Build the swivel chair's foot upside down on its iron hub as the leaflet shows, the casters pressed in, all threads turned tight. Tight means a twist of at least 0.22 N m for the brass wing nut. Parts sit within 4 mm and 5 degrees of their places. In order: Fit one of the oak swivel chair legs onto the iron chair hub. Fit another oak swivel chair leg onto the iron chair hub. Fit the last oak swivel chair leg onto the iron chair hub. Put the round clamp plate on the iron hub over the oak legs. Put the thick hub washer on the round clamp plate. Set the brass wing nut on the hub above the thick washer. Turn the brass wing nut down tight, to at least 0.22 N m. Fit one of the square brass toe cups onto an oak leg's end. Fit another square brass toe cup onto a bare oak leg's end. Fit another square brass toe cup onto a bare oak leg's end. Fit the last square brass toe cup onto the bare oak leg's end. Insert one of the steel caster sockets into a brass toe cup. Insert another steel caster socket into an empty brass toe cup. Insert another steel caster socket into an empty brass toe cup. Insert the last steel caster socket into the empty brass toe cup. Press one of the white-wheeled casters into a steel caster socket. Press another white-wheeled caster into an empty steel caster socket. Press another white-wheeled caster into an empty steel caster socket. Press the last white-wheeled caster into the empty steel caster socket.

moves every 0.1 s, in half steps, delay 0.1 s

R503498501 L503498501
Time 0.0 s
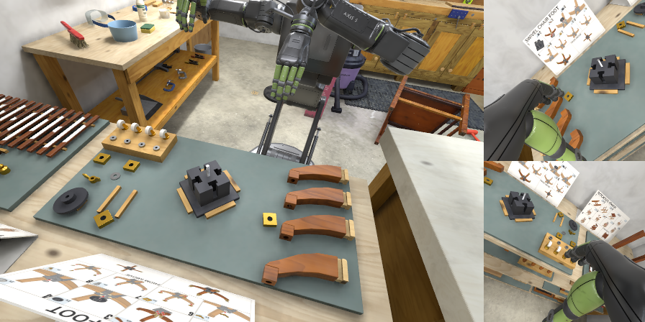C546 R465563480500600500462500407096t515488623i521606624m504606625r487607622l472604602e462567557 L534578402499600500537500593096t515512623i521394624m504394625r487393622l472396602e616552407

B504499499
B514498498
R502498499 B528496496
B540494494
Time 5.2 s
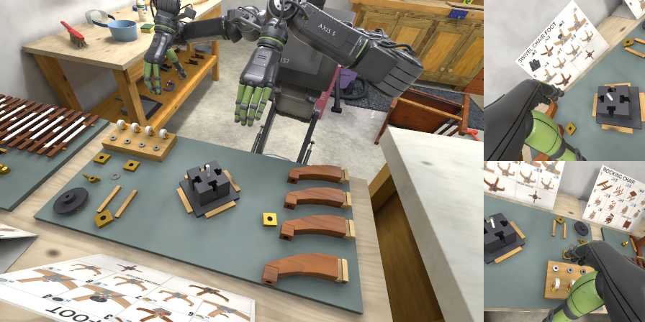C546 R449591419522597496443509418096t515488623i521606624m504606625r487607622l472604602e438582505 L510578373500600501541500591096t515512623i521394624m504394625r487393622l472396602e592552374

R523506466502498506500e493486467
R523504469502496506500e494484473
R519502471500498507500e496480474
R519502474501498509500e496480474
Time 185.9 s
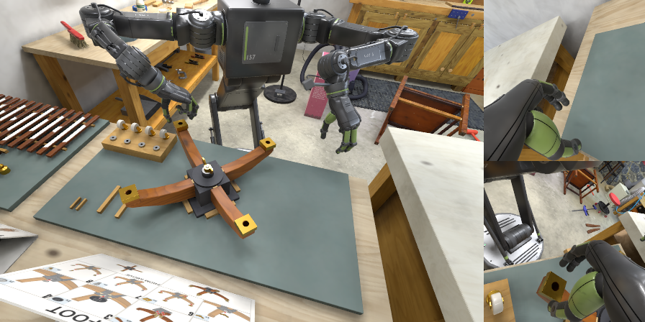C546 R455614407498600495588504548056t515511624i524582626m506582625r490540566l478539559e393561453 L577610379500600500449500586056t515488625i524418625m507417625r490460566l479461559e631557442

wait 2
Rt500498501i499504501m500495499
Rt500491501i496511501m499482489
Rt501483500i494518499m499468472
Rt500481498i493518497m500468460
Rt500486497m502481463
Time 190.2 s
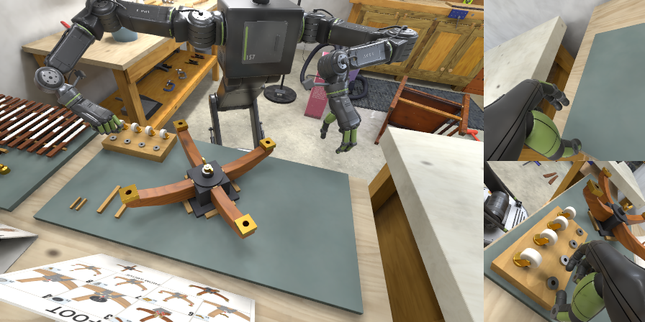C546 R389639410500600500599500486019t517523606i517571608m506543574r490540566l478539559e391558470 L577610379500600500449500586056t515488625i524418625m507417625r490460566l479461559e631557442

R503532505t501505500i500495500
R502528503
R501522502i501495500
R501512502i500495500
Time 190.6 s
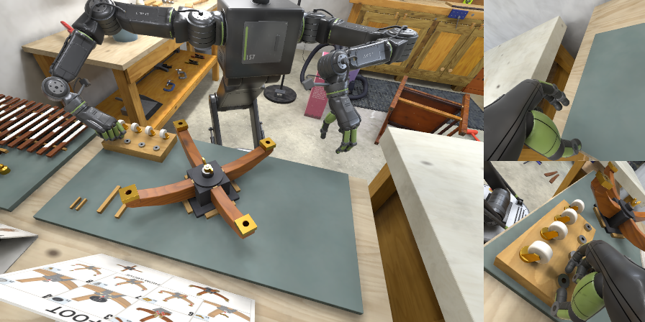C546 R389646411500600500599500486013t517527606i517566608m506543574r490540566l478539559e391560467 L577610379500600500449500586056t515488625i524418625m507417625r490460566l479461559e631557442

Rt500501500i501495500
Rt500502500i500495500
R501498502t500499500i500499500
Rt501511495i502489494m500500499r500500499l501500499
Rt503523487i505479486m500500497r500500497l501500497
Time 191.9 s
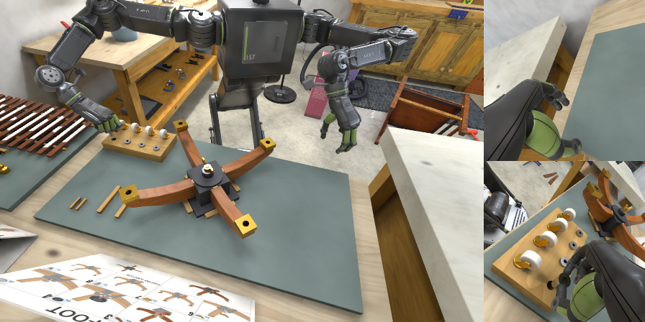C546 R390633410499600500599501485007t519531606i523562609m506543566r491540559l479540553e391557472 L577610379500600500449500586056t515488625i524418625m507417625r490460566l479461559e631557442

R545464426500506500500t502522487i500478483l500501498
R552472417502508499500t503525485i504475481m500501498r499501499
R554476413500508500500t504528482i506473478r499501499l500501499
R552474415500508500500t503528481m500501499
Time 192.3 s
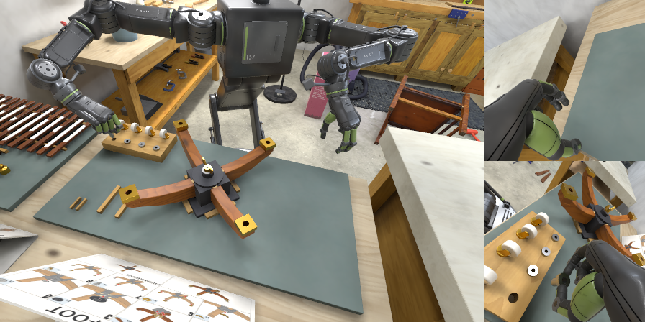C546 R399626393500600501598500479007t518531607i518562608m506544563r490541557l479541551e391559462 L577610379500600500449500586056t515488625i524418625m507417625r490460566l479461559e631557442

R552474415500510500500t502524484i506476482m500501498r500501499l500501499
R553474416499510498500t502520488i505479486r500501498l500501498
R553474416497508499500t501516491i504483489m500501498
R552472415498508501500t500514492i503484490m500501500r500502499
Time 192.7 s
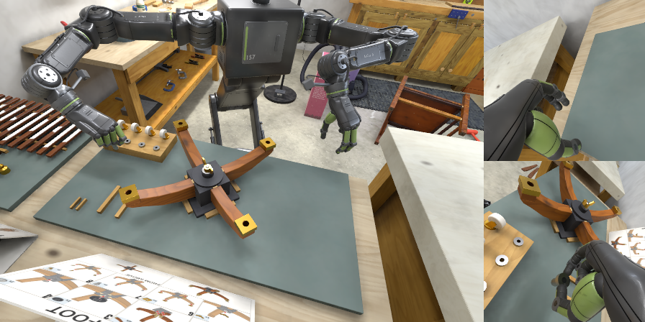C546 R410621374500600501596500473008t519531607i518562608m506545561r490542555l478542550e394563448 L577610379500600500449500586056t515488625i524418625m507417625r490460566l479461559e631557442

R552472415498508501500m500500501l500500501
R553474416500508500500
R553474416500508500500
R552474415498510501500t505514492r500500501
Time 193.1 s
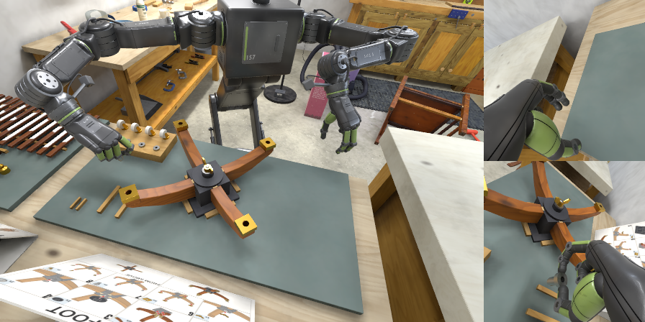C546 R422616355500600501594500467007t515531607i529560608m506545562r490543555l478543550e401568431 L577610379500600500449500586056t515488625i524418625m507417625r490460566l479461559e631557442

R551474416498510501500t506518490i492483488m500500501e549498421
R549476421498508501500t507521487i493481486
R540482439498506501500t507524484i496477482l501499500
R527496461t506526482i502473479
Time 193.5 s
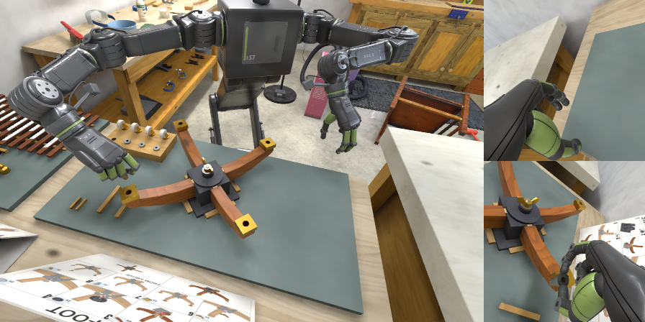C546 R432611337500600501592500461007t517531607i520562609m506545563r490543556l478543550e412567415 L577610379500600500449500586056t515488625i524418625m507417625r490460566l479461559e631557442

R514500481497502499500t505528480i506473478
hold
R499496503
hold
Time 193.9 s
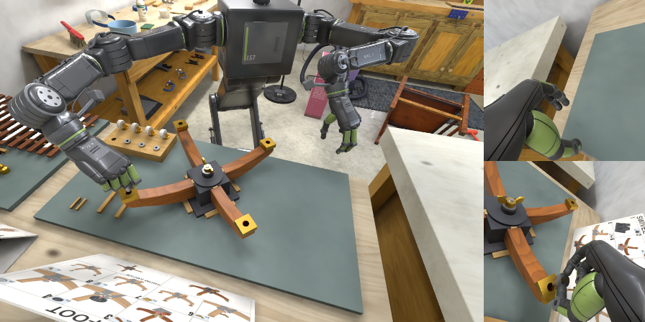C546 R435611333501600500592500460008t519531608i518562609m506545563r490543556l478542550e414568413 L577610379500600500449500586056t515488625i524418625m507417625r490460566l479461559e631557442

hold
R501502502505500504500
R498506501507500507500
R498510501506500506500
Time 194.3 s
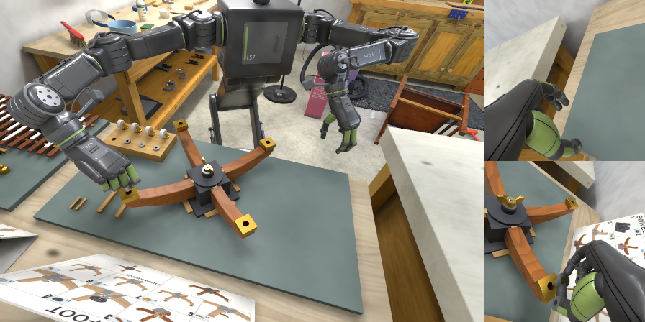C546 R434612333499600502592502460008t519531608i518562609m506545563r490543556l478542550e415567412 L577610379500600500449500586056t515488625i524418625m507417625r490460566l479461559e631557442

R499510503504500502500
R500508504
R502506503501500502500
R501508502
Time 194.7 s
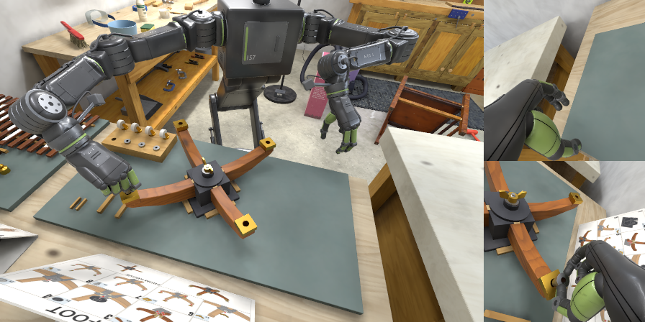C546 R434615333497600505592505460008t519531608i518562609m506545563r490543556l478542550e416568411 L577610379500600500449500586056t515488625i524418625m507417625r490460566l479461559e631557442

R503510501
R504506502
Rt502526481i506475481
Rt501523485i505478485m500500498r499501499l500501499
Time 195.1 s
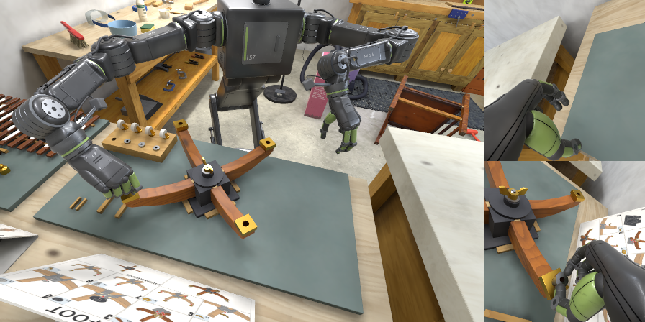C546 R434617333496600505592505460008t520531608i518562608m506545563r490543556l478542550e417569411 L577610379500600500449500586056t515488625i524418625m507417625r490460566l479461559e631557442

Rt501519488i504481488m500501498r499501498
Rt500514491i503485491
Rr500499500
Rm500499501l500499501
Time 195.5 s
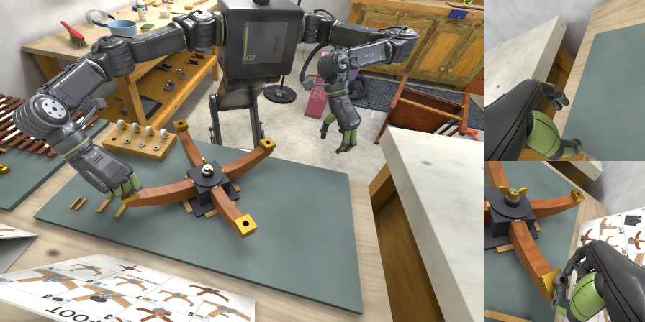C546 R434617333496600505592505460008t520531608i518562608m506546561r490544554l478543549e417569411 L577610379500600500449500586056t515488625i524418625m507417625r490460566l479461559e631557442

R500496504
hold
hold
R502508503499500498500
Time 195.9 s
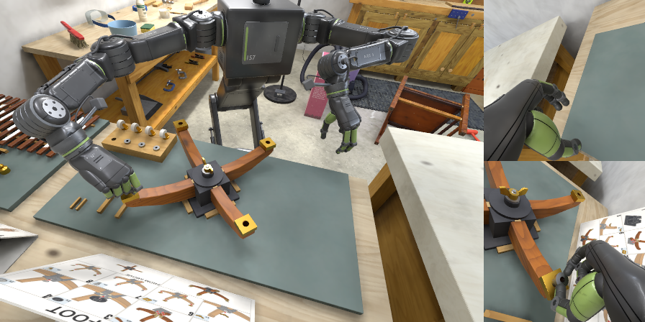C546 R434617333496600505592505460008t520531607i518562608m506545562r490543555l477542550e416569411 L577610379500600500449500586056t515488625i524418625m507417625r490460566l479461559e631557442

R502518503
R501520502501500497500
R503514501t500511494i502488493
Rt500504498i501496498
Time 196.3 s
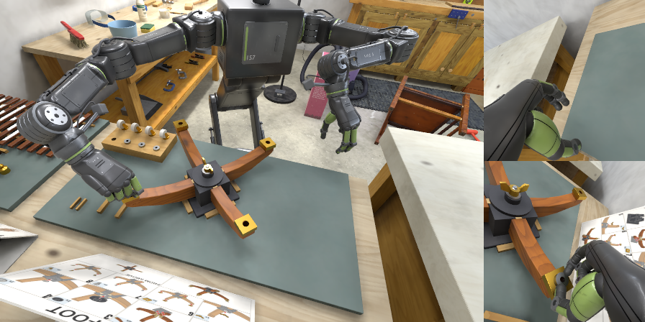C546 R434620333498600505592504460008t520531607i518562608m506545562r490543555l477542550e417571410 L577610379500600500449500586056t515488625i524418625m507417625r490460566l479461559e631557442

R502502503t500499500i500501500
Rt500497500i500503500
Rt500494501i499505500
Rt498489501i499511499m500499505r500497503l501499504
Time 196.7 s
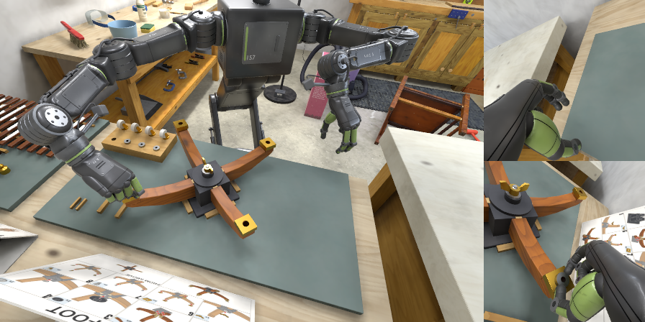C546 R434621333498600505592504460012t520527607i518564608m506545562r490543555l477542550e417571410 L577610379500600500449500586056t515488625i524418625m507417625r490460566l479461559e631557442

Rt497493500m500500507r500498506l501499503
Ri499508500m500501507r500499504l501498506
R500492504t498500499i499504500m500500506r500500506l500499502
R499476510t499501499m500499505l501498503
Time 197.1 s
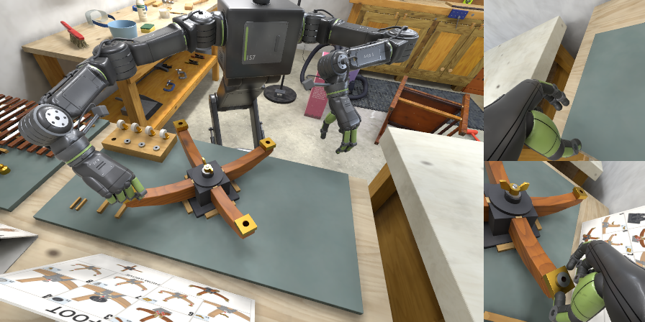C546 R434621333498600505592504460024t517521607i516575607m506545570r490541561l478540556e417571411 L577610379500600500449500586056t515488625i524418625m507417625r490460566l479461559e631557442

R497456521498502501500i500501500m500498504r500499505l501499504
R490454551498508501500t501508498i501493498m500499501r500500502l501500503
R482464583497512499500t500502500i500496500m500500501r500500502l500501502
R476476600497514499500t501509498i501491498m500500499r500501500l500501500
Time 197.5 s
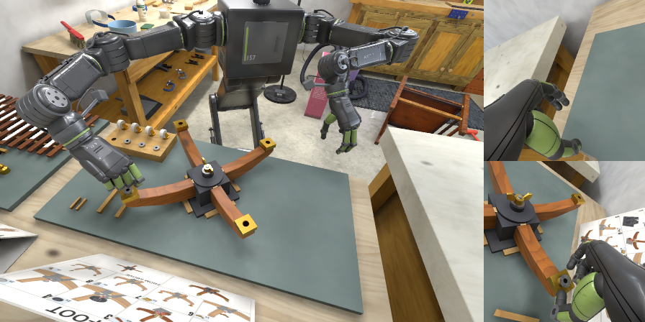C546 R432613342498600504590504456017t517525606i517571606m506543573r490540565l479539559e406568422 L577610379500600500449500586056t515488625i524418625m507417625r490460566l479461559e631557442

R475482602499514498500t502518493i503483493m500500497r500500497l500501498
R476488600499514498500t500502499i501496499m499500500r500500499l501500500
R478492599499514498500t499491502i498507503m500500502r500500501
R478498599499514498500i498511505m500500502r500500502l500500501e467480609
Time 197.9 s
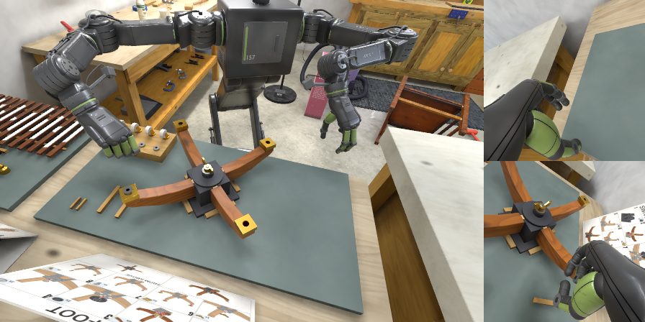C546 R426611364499600502584502446008t517531604i518565605m506543573r490540565l479539559e394563446 L577610379500600500449500586056t515488625i524418625m507417625r490460566l479461559e631558442

R478504599500514500500m500500501l500500501e477486609
R479514597499514498500t500497501e488482607
R478528592499514498500e495482600
R480546584500512500500
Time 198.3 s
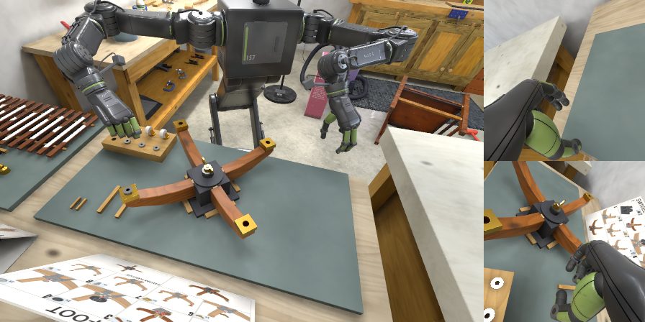C546 R421615384499600501578501437019t517523606i517570607m506543574r490540566l479539559e391560470 L577610379500600500449500586056t515488625i524418625m507417625r490460566l479461559e631558442

R483558575499512498500
R484572567500510500500
R485572559498508501500
R490562547498506501500
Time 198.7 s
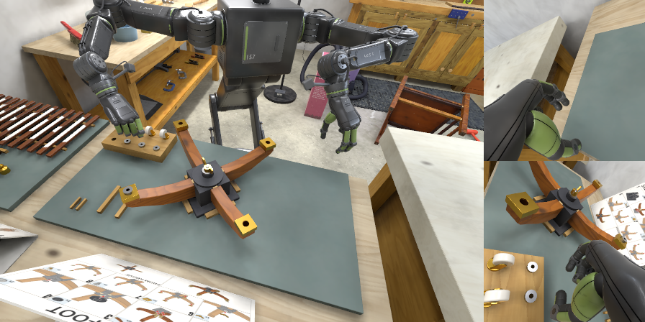C546 R417630399500600500573500432019t517523606i517570607m506543574r490540566l479539559e392558483 L577610379500600500449500586056t515488625i524418625m507417625r490460566l479461559e631557442

R493544533500504500500
R497522518500502500500
hold
hold
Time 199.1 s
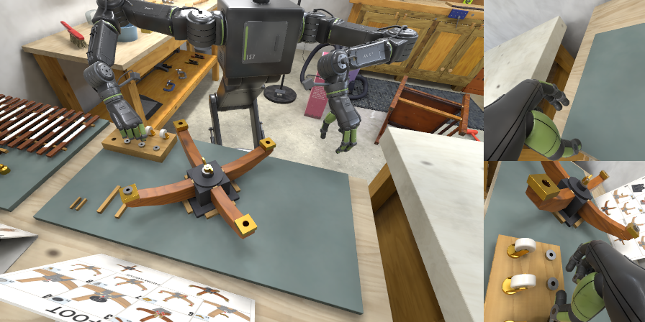C546 R416636404500600500572500430019t517523606i517570607m506543574r490540566l479539559e393558486 L577610379500600500449500586056t515488625i524418625m507417625r490460566l479461559e631557442

hold
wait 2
R501500497
hold
hold
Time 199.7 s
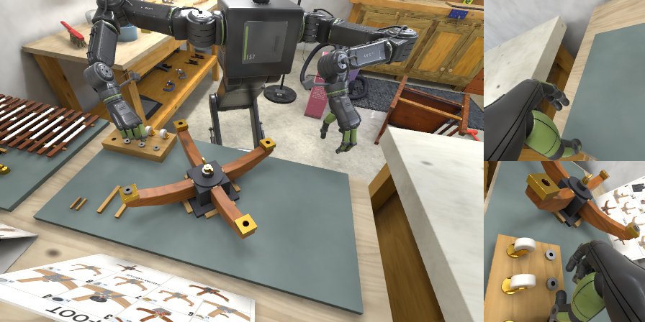C546 R416636403500600500572500430019t517523606i517570607m506543574r490540566l479539559e393558486 L577610379500600500449500586056t515488625i524418625m507417625r490460566l479461559e631557442

hold
R502514503
R505530504
R504534502500502500500
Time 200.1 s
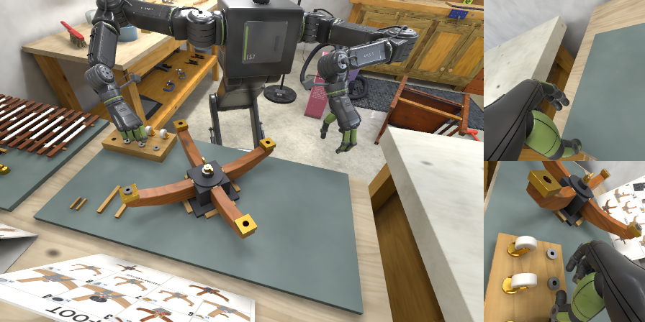C546 R417640403500600500572500430019t517523606i517570607m506543574r490540566l479539559e392559485 L577610379500600500449500586056t515488625i524418625m507417625r490460566l479461559e631557442

R503530501t500505500i500495500
R501526502500500500500
R501522502
R501512502i501495500
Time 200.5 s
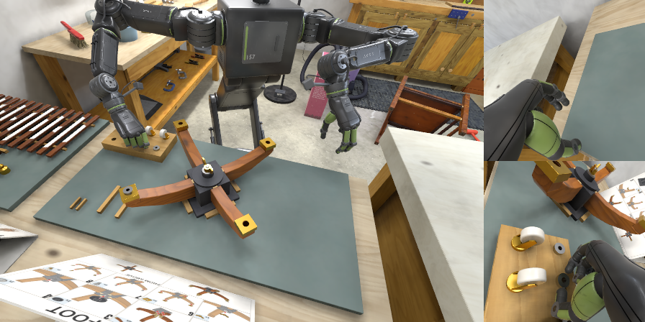C546 R417646403500600500571500430013t517527606i517566608m506543574r490540566l479539559e392561482 L577610379500600500449500586056t515488625i524418625m507417625r490460566l479461559e631557442

Rt501502500
Ri501495500
Rt501503500i500501500
Rt500504500
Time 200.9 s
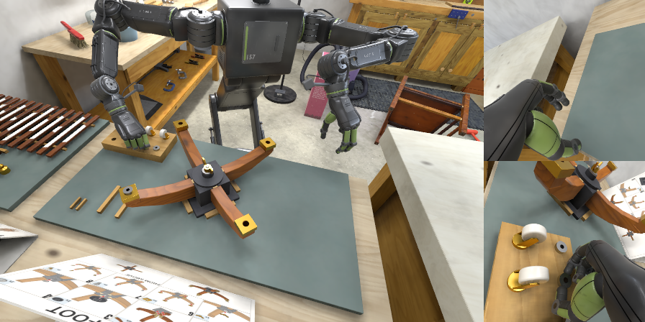C546 R417647403500600500571500430009t518529606i518563608m506543574r490540566l479539559e392561482 L577610379500600500449500586056t515488625i524418625m507417625r490460566l479461559e631557442

Rt501511495i502488494m500500499r500500499l500500499
R503496501t502521488i504477486m500500497r500500497l500500497
R503492501t504528481i507470477l501500497
R502472503m500500497r500500497
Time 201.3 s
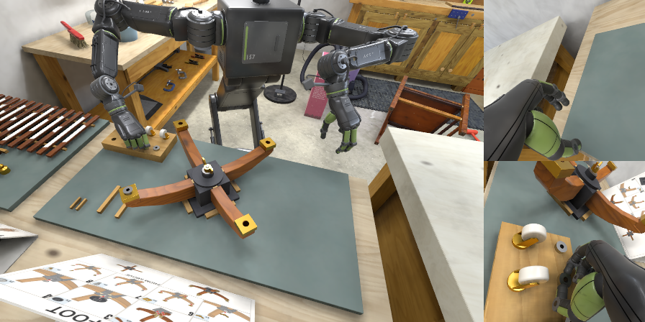C546 R417646403500600500571500430007t518531606i519563608m506543571r490540563l479539557e392561482 L577610379500600500449500586056t515488625i524418625m507417625r490460566l479461559e631557442

R502450503t504530479i507470476m500500497r500500497l501501498
R504436500m500500497l500500498
R510434494t501529478m500500497r500500497l500500498
R529444475m500500497l500500498
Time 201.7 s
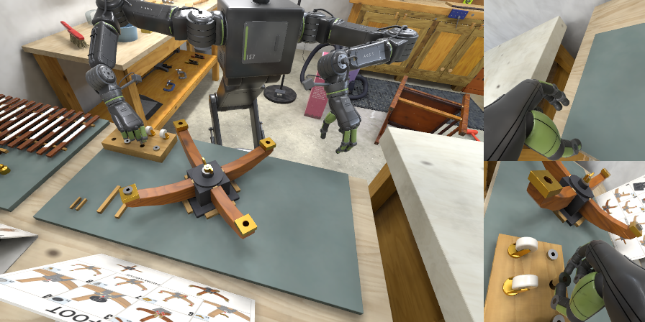C546 R417634403500600500571500430006t521533607i518564608m506543568r490540560l479540555e393557486 L577610379500600500449500586056t515488625i524418625m507417625r490460566l479461559e631557442

R551460453m500500497r500501497l500501498
R566472436
R574478429m500501498r500501498l500501498
R577480427
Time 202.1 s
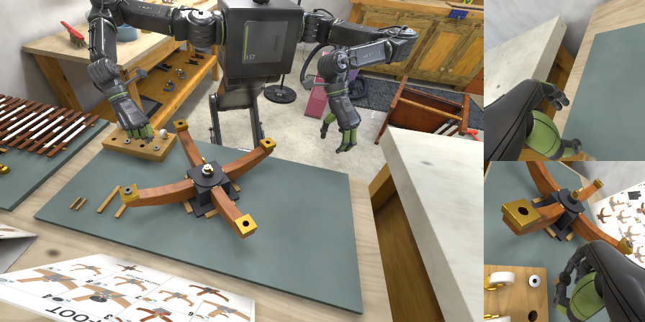C546 R430628390500600500571500430006t521533607i517564608m506544565r490541557l478541552e391557473 L577610379500600500449500586056t515488625i524418625m507417625r490460566l479461559e631557442

R578482429500500500500
R578482429i508468475m500501499r499501499l500501499
R577480427
R575480428
